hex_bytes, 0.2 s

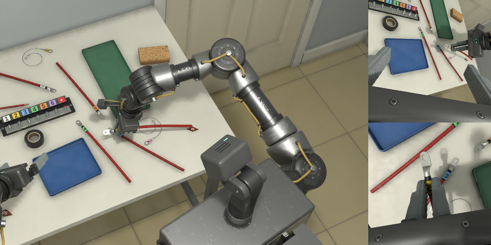R -115 1542 995, -28 96 6, -25 -13 96, 9. L -343 1358 759, 22 54 81, 90 -43 4, 110. Base. Camera 2458, 5 83 55, 100 -6 0

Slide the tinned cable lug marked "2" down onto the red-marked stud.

800800800800800800FFF7FA7F57F8800800800000A52809872
